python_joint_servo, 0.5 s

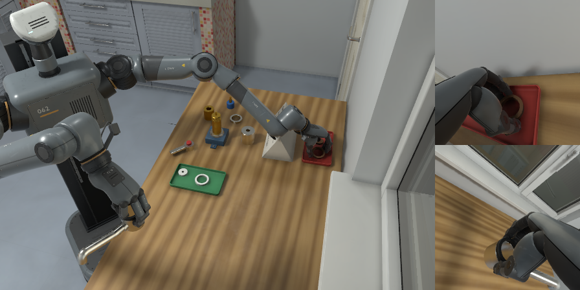R joints 96 37 -52 60 -111 83 -161, 675 -3 361, 4 -9 -100, 94 34 1, 43, tips 18 15 124, 26 74 124, 6 74 125, -14 43 57. L joints 64 79 -106 55 72 -38 96, 563 763 23, 14 4 -99, -19 -98 -7, 46, tips 17 -13 124, 26 -76 125, 6 -75 125, -14 -43 56. Torso joints 591. Base. Camera 1237 -99 1077, -61 37 -70, 55 84 -4
right.servo_j([1.676, 0.649, -0.902, 1.039, -1.930, 1.448, -2.815])
right.gripper.move(0.043)
right.move_thumb(0.018, 0.015, 0.124)
right.move_index(0.026, 0.074, 0.124)
right.move_middle(0.006, 0.074, 0.125)
right.move_ring(-0.014, 0.043, 0.057)
left.servo_j([1.110, 1.383, -1.846, 0.952, 1.261, -0.658, 1.670])
left.gripper.move(0.046)
left.move_thumb(0.017, -0.013, 0.124)
left.move_index(0.026, -0.076, 0.125)
left.move_middle(0.006, -0.075, 0.125)
left.move_ring(-0.014, -0.043, 0.056)
torso.move(0.591)
base.move(0.000, 0.000, 0.000)

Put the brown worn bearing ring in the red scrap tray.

right.servo_j([1.674, 0.650, -0.899, 1.044, -1.935, 1.452, -2.814])
right.gripper.move(0.028)
right.move_thumb(0.025, 0.067, 0.102)
right.move_index(0.024, 0.046, 0.116)
right.move_middle(0.006, 0.047, 0.113)
right.move_ring(-0.013, 0.042, 0.057)
left.servo_j([1.179, 1.435, -1.887, 1.020, 1.262, -0.679, 1.663])
left.gripper.move(0.058)
left.move_thumb(0.017, -0.007, 0.124)
left.move_index(0.027, -0.084, 0.125)
left.move_middle(0.006, -0.084, 0.125)
left.move_ring(-0.014, -0.042, 0.058)
